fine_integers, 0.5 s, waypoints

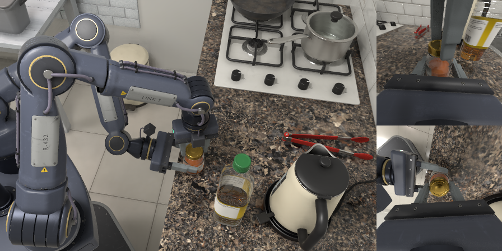R 469 -205 91, 1 0 -100, 92 -40 0, 51. L 471 -210 42, 71 -68 -17, -69 -72 0, 59. Camera 157 -594 869, 36 48 -80, 81 -58 2
46895,-20549,9131,26279,17196,98,5103,47056,-20953,4197,19470,-7766,16353,5873

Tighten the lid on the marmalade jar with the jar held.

46862,-20646,9042,26619,16672,92,7272,47138,-20895,4187,19670,-7534,16482,4916
